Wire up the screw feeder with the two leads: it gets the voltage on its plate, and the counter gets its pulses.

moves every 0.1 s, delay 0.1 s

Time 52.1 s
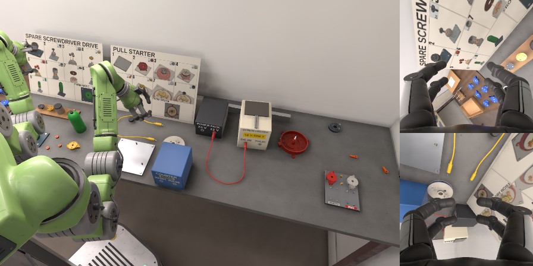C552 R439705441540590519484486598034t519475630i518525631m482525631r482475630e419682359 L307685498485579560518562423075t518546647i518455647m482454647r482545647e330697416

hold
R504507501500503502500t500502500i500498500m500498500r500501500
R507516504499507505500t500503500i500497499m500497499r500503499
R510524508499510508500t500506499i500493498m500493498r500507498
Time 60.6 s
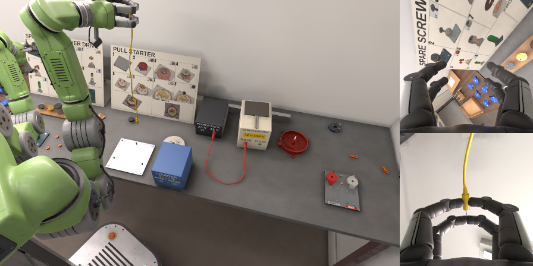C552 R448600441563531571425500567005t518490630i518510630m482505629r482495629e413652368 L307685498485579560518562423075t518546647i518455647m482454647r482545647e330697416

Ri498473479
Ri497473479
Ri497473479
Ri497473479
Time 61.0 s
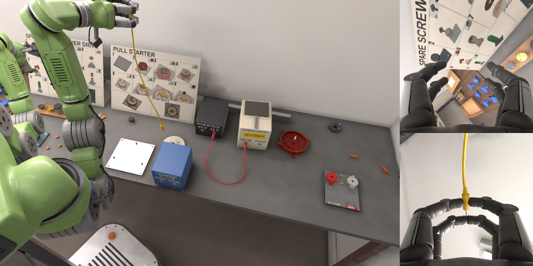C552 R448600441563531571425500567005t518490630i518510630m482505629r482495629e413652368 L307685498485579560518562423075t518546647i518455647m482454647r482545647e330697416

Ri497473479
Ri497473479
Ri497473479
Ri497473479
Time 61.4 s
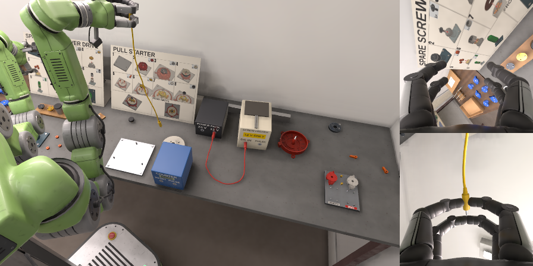C552 R448600441563531571425500567005t518490630i518510630m482505629r482495629e413652368 L307685498485579560518562423075t518546647i518455647m482454647r482545647e330697416

Ri497473479
Ri497473479
Rt501517488i497473479
Ri497473479
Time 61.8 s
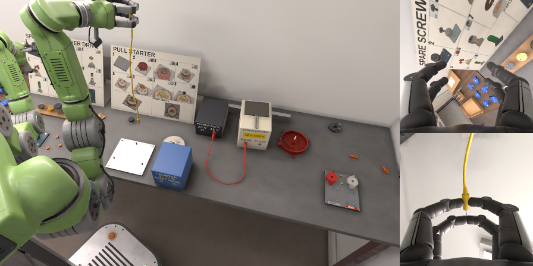C552 R448600441563531571425500567005t518490630i518510630m482505629r482495629e413652368 L307685498485579560518562423075t518546647i518455647m482454647r482545647e330697416

Ri497473479
Ri497473479
Ri497473479
Ri497473479
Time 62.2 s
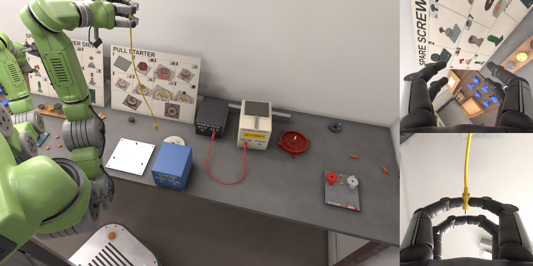C552 R448600441563531571425500567005t519490630i518510630m482505629r482495629e413652368 L307685498485579560518562423075t518546647i518455647m482454647r482545647e330697416

Ri497473479
Ri497473479
Ri497473479
Ri497473479
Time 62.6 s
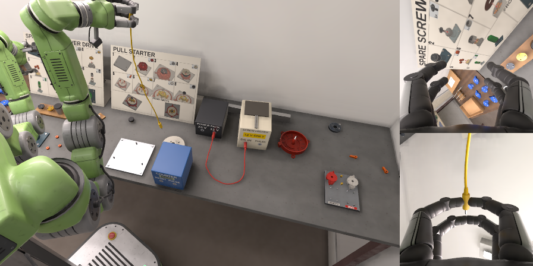C552 R448600441563531571425500567005t519490630i518510630m482505629r482495629e413652368 L307685498485579560518562423075t518546647i518455647m482454647r482545647e330697416

Ri497473479
Ri497473479
Ri497473479
Ri497473479
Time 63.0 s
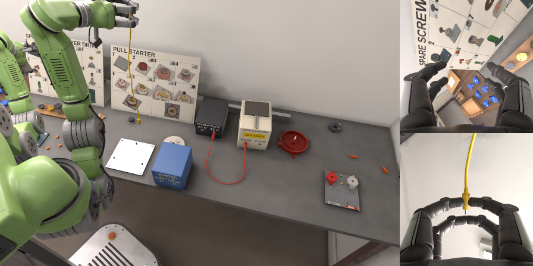C552 R448600441563531571425500567005t519490630i518510630m482505629r482495629e413652368 L307685498485579560518562423075t518546647i518455647m482454647r482545647e330697416

Ri497473479
Ri497473479
Ri497473479
Ri497473479
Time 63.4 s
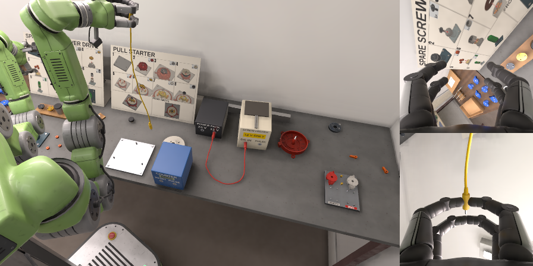C552 R448600441563531571425500567005t519490630i518510630m482505629r482495629e413652368 L307685498485579560518562423075t518546647i518455647m482454647r482545647e330697416

Ri497473479
Ri497473479
Ri497473479
Ri497473479
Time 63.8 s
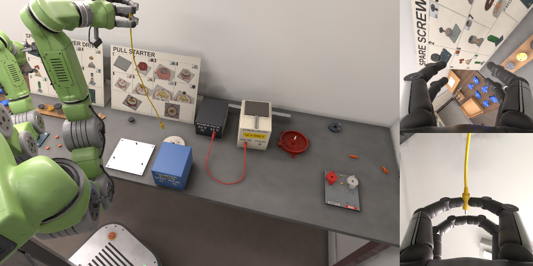C552 R448600441563531571425500567005t519490630i518510630m482505629r482495629e413652368 L307685498485579560518562423075t518546647i518455647m482454647r482545647e330697416

Ri497473479
Ri497473479
Ri497473479
Ri497473479
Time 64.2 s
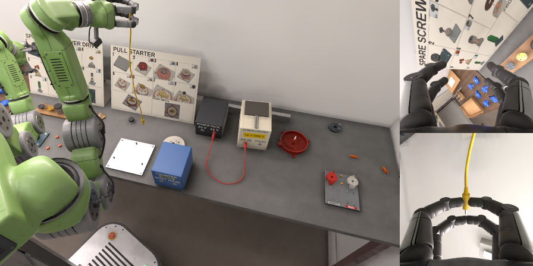C552 R448600441563531571425500567005t519490630i518510630m482505629r482495629e413652368 L307685498485579560518562423075t518546647i518455647m482454647r482545647e330697416

Ri497473479
Ri497473479
Ri497473479
Ri497473479
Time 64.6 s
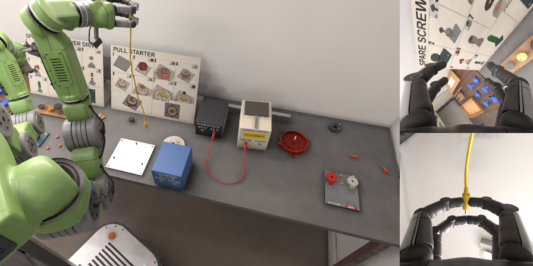C552 R448600441563531571425500567005t519490630i518510630m482505629r482495629e413652368 L307685498485579560518562423075t518546647i518455647m482454647r482545647e330697416

Ri497473479
Ri497473479
Ri497473479
Ri497473479
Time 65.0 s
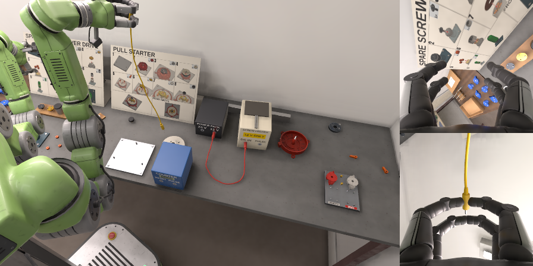C552 R448600441563531571425500567005t519490630i518510630m482505629r482495629e413652368 L307685498485579560518562423075t518546647i518455647m482454647r482545647e330697416

Ri498473479
Ri498473479
Ri498473479
Ri498473479
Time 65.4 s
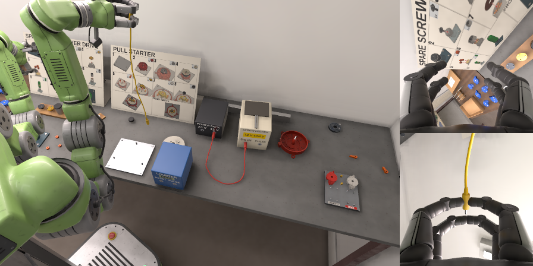C552 R448600441563531571425500567005t519490630i518510630m482505629r482495629e413652368 L307685498485579560518562423075t518546647i518455647m482454647r482545647e330697416

Ri498473479
Ri498473479
Ri498473479
Ri498473479
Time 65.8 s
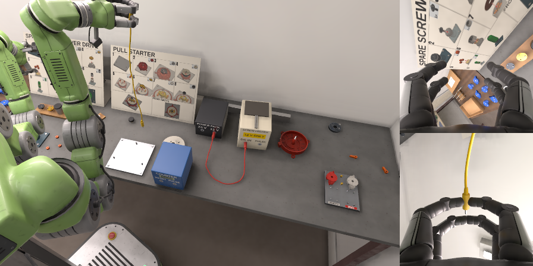C552 R448600441563531571425500567005t519490630i518510630m482505629r482495629e413652368 L307685498485579560518562423075t518546647i518455647m482454647r482545647e330697416

Ri498473479
Ri498473479
Ri498473479
Ri498473479
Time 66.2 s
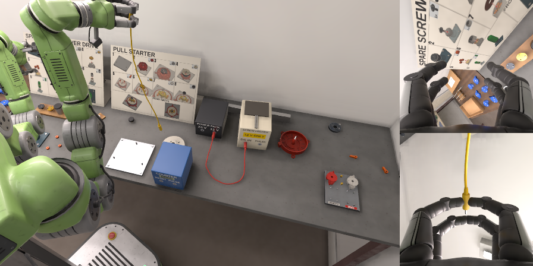C552 R448600441563531571425500567005t519490630i518510630m482505629r482495629e413652368 L307685498485579560518562423075t518546647i518455647m482454647r482545647e330697416

Ri498473479
Ri498473478
Ri498473478
Ri498473479
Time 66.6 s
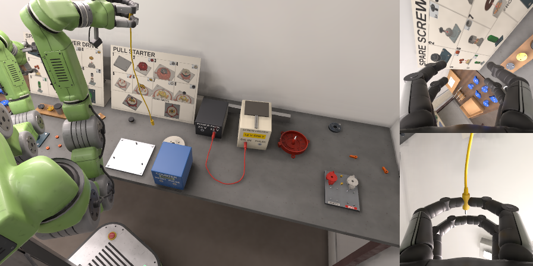C552 R448600441563531571425500567005t519490630i518510630m482505629r482495629e413652368 L307685498485579560518562423075t518546647i518455647m482454647r482545647e330697416

Ri498473479
Ri498473479
Ri498473478
Ri498473478
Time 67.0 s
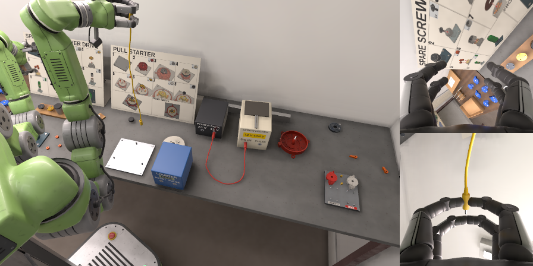C552 R448600441563531571425500567005t519490630i518510630m482505629r482495629e413652368 L307685498485579560518562423075t518546647i518455647m482454647r482545647e330697416

Ri498473479
Ri498473479
Ri498473479
R506499495i498473478
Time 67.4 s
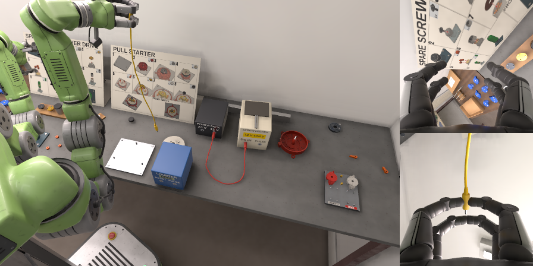C552 R448600441563531571425500567005t519490630i518510630m482505629r482495629e413652368 L307685498485579560518562423075t518546647i518455647m482454647r482545647e330697416

R516499490i498473478
R528499485i498473478
R538499480i498473479
R544500477499501501500i498473479
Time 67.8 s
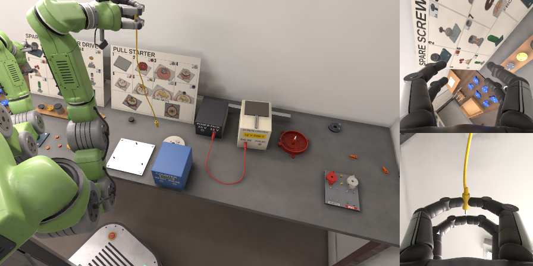C552 R456600437563531571425500567005t519490630i518510630m482505629r482495629e420654367 L307685498485579560518562423075t518546647i518455647m482454647r482545647e330697416

R546500476i498473478
R545500476i498473478e533503494 Le500500500
R545500476i498473478
R545499476500501500500i498473478
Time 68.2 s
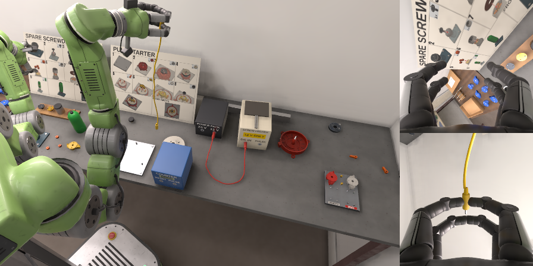C552 R476601427564532570426500567005t519490630i518510630m482505629r482495629e434655363 L307685498485579560518562423075t518546647i518455647m482454647r482545647e330697416

R545499476i498473478
R545500476499501501500i498473478
R545500476i498473478
R545500476i498473478
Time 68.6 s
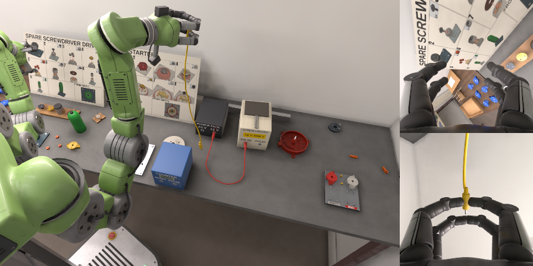C552 R498601416564533569427500568005t519490630i518510630m482505629r482495629e449654355 L307685498485579560518562423075t518546647i518455647m482454647r482545647e330697416

R545500477500501500500i498473478
R545500477i498473478
R545500476500501500500i498473478
R545500476i498473478
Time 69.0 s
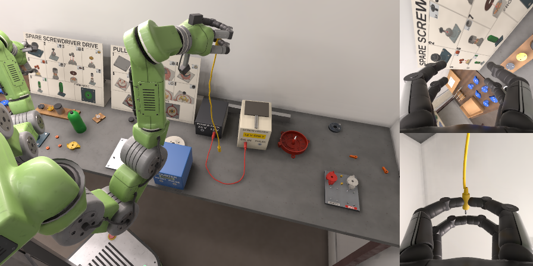C552 R515601408564534569427500568005t519490630i518510630m482505629r482495629e461654347 L307685498485579560518562423075t518546647i518455647m482454647r482545647e330697416

R545500476500501500500i498473478
R546501477i499473478
R546502479500501500500i499473478
R547505482i499473478e525498487
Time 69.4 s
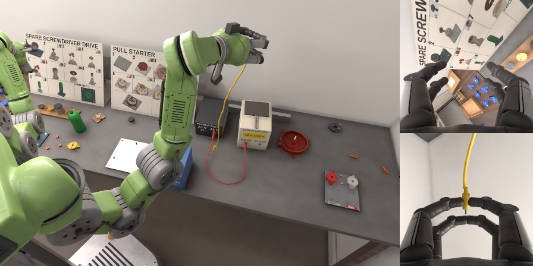C552 R535602398565534568428500569005t519490630i518510630m482505629r482495629e472651338 L307685498485579560518562423075t518546647i518455647m482454647r482545647e330697416

R547507484i499473478e525499488
R547508486i499473478e524500489
R547509488i499473478
R547511490i499473478
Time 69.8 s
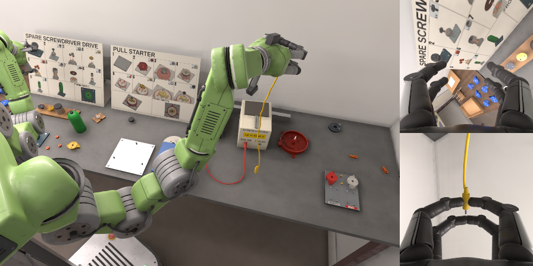C552 R558606391565535568428500569005t519490630i518510630m482505629r482495629e482650333 L307685498485579560518562424075t518546647i518455647m482454647r482545647e330697416

R546512492i499473478
R546514493i499473478
R546515493
R540519492
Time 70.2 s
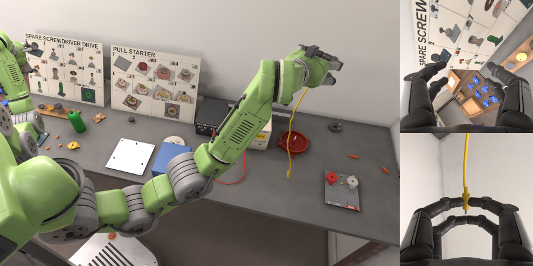C552 R576611388565535568428500569005t519490630i518510630m482505629r482495629e490648329 L307685498485579560518562424075t518546647i518455647m482454647r482545647e330697416

R529525490500501500500
R516531489499501501500
R502533488498500501500
R491533485498500501500
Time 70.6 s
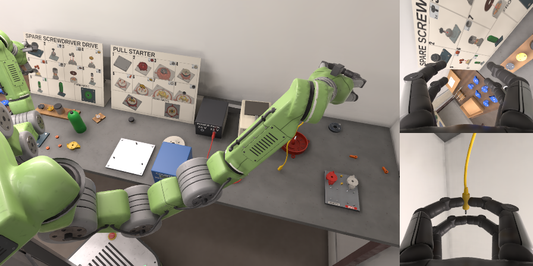C552 R587623384565536567428499570005t519490630i518510630m482505629r482495629e492654326 L307684497485579560518562424075t518546647i518455647m482454647r482545647e330697416

R486533480498500502500
R483534475497500503500
R481533471496500504500
R479532468496500504500
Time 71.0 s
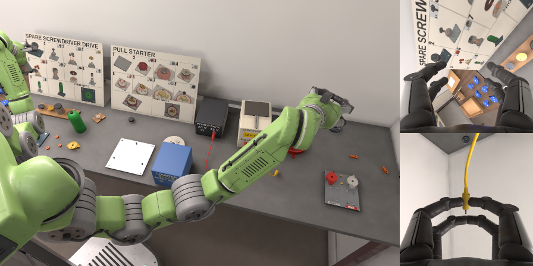C552 R581638375564541565428500570005t519490630i518510630m482505629r482495629e486667321 L307685498485579560518562423075t518546647i518455647m482454647r482545647e330697416

R478531467497499503500
R478530467497499503500
R478529466497500504500
R478531469496499504500
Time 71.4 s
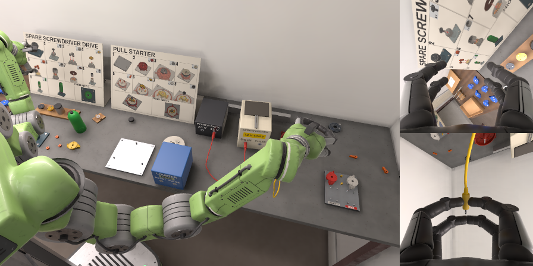C552 R570653359562547563429500570005t519490630i518510630m482505629r482495629e478678313 L307685497485579560518562424075t518546647i518455647m482454647r482545647e330697416

R478535476496498504500
R482539490495498504500
R488542511494496504500
R493543527494494504500
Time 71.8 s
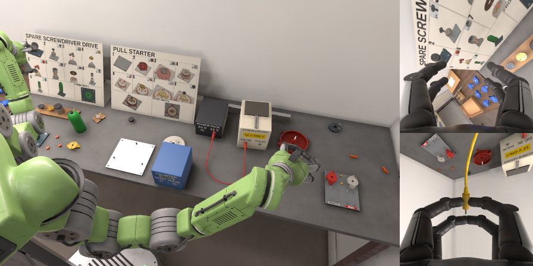C552 R563667353558553562427501568005t519489630i518510630m482505629r482495629e470687312 L307684497485579560518562424075t518546647i518455647m482454647r482545647e330697416

R496542534495494504500
R497540536495495504500
R497538536495495504500
R496538536495495503500
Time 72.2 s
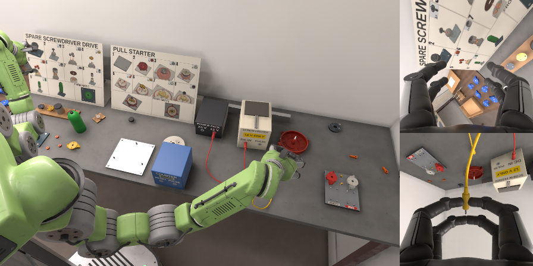C552 R562688371548562561421501561005t519489630i518510630m482505629r482495629e468691318 L307685498485579560518562423075t518546647i518455647m482454647r482545647e330697416

R496539536495495503500
R498540534495495503500
R499540531495495503500
R500540526495495503500
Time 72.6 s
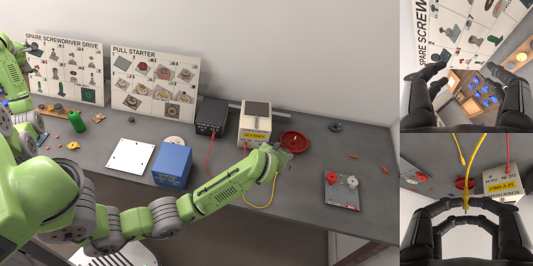C552 R561704384541569560417501555005t519489630i518510630m482505629r482495629e469693324 L307685498485579560518562424075t518546647i518455647m482454647r482545647e330697416

R501538520495495503500
R502536516495495503500
R503536512496495503500
R504537510496495503500
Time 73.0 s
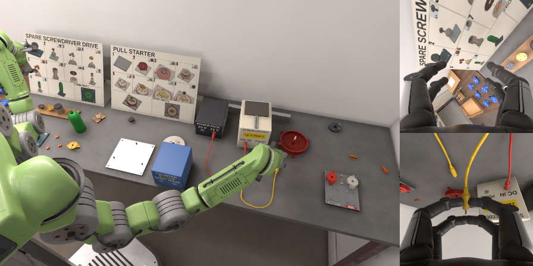C552 R562723394532576557412501548005t519489630i518510630m482505629r482495629e473693329 L307685498485579560518562424075t518546647i518455647m482454647r482545647e330697416

R505538509495495503500
R505535508495496503500
R503528506497497502500
R502519503498498501500
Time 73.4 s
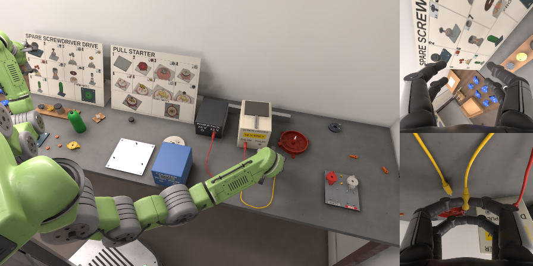C552 R564738398524580554409499541005t519489630i518510630m482505629r482495629e478691332 L307685498485579560518562423075t518546647i518455647m482454647r482545647e330697416

R501508500
hold
R499499499
hold
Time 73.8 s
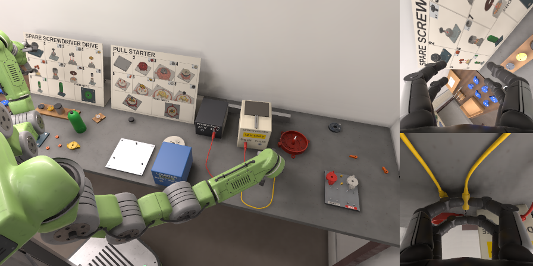C552 R564740398524581553409500541005t519489630i518510630m482505629r482495629e479691333 L307685498485579560518562424075t518546647i518455647m482454647r482545647e330697416

hold
hold
R500505499
R500509499t499513492i500478485m500481487r500519487
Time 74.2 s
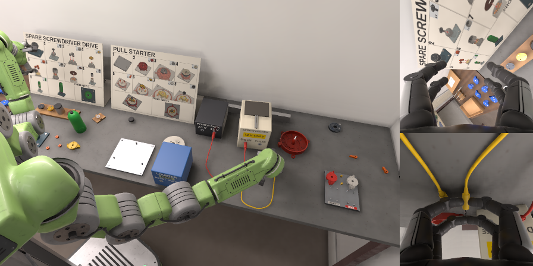C552 R564741398524581553409500541005t519490630i518510630m482505629r482495629e479691333 L307685498485579560518562424075t518546647i518455647m482454647r482545647e330697416

R500507499t500505498i500491496m500493496r500507496
Rt500499500i500499500m500499500r500500501
Rt500499500i500501500m500501500r500499500
Rt500498499i500501499m500501499r500498499
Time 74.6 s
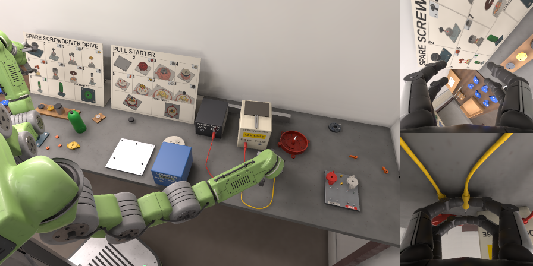C552 R564742399524581553409500541007t519489630i518511631m482506630r482494630e479691333 L307685498485579560518562424075t518546647i518455647m482454647r482545647e330697416

Rt500497500i500502499m500502499r500498499
Rt500493501i500505500m500507500r500493500
Rt500486501i500511500m500514501r500487501
Rt500481503i500512500m500516501r500484501
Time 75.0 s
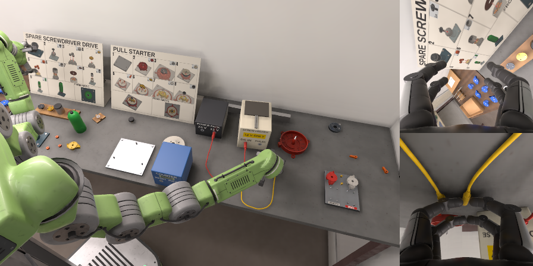C552 R564743399524581553409500541014t519485630i518514631m482510629r482490629e479692333 L307685498485579560518562423075t518546647i518455647m482454647r482545647e330697416

Rt500489502r500488501
Rt500493502i500506500
Ri500502500
Rt499498501
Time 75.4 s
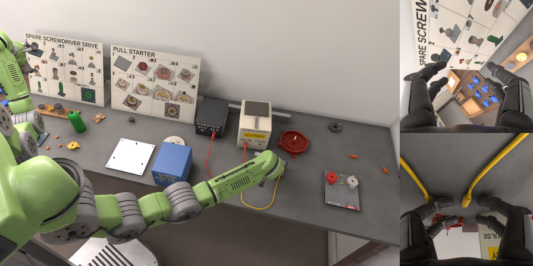C552 R564743398524581553409500541038t519471631i518525630m482524630r482476630e479692333 L307685498485579560518562424075t518546647i518455647m482454647r482545647e330697416

Rt499500500
hold
Rt500501500
R499498499t500502500
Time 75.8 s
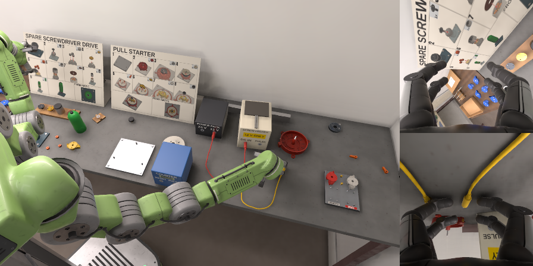C552 R564743398524581553409500541038t518471631i518525630m482525630r482476630e479692333 L307685498485579560518562424075t518546647i518455647m482454647r482545647e330697416

R499490499
R500481500t500502500r500499500
R500478500t500502500
R499482499
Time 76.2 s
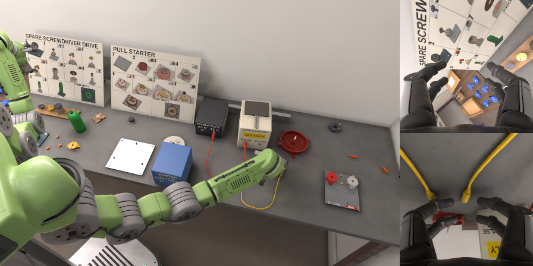C552 R564738399524581554409500541036t518473631i518525630m482525630r482475630e479690333 L307685498485579560518562424075t518546647i518455647m482454647r482545647e330697416

R500489499
R500495499
hold
hold
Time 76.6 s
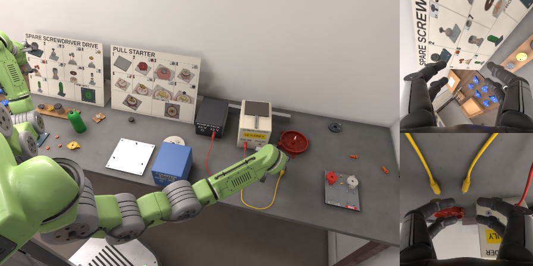C552 R564734398524581553409500541035t518474631i518525630m482525630r482475630e479689333 L307685498485579560518562424075t518546647i518455647m482454647r482545647e330697416

hold
hold
R499499499
R498499500
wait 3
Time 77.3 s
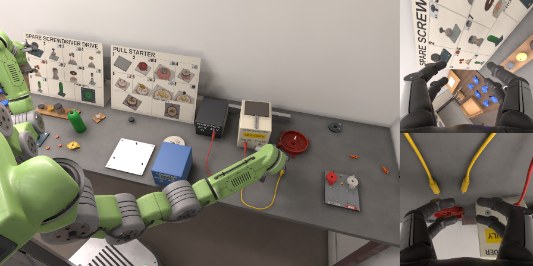C552 R564734399524581554409500541035t518474631i518525630m482525630r482475630e479690333 L307685498485579560518562424075t518546647i518455647m482454647r482545647e330697416

R500498498502505504500
R499496498504513509500
R499494498507523515500
R498494497509532521500
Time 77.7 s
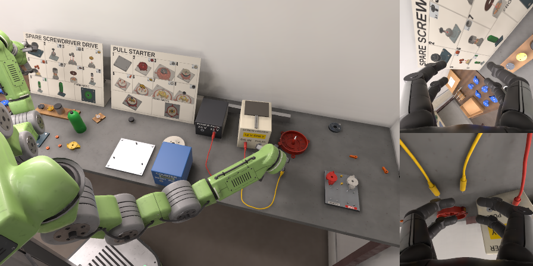C552 R563733398524581554419485557035t518474631i518525630m482525630r482475630e478689333 L307685498485579560518562424075t518546647i518455647m482454647r482545647e330697416

R498492496510537525500
R498493496511540527500
R498494497512541527500
R499495497513541527500
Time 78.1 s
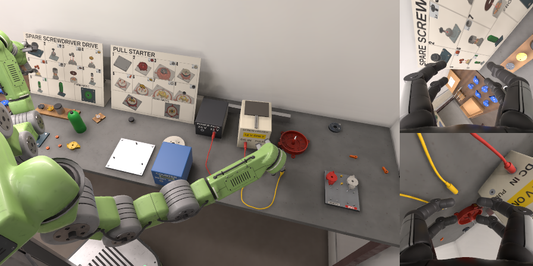C552 R563730397524581554484449584035t518474631i518525630m482525630r482475630e477687332 L307685498485579560518562424075t518546647i518455647m482454647r482545647e330697416

R498497496516542527500
R498499496520544525500
R497501496524544524500
R497503496528544524500
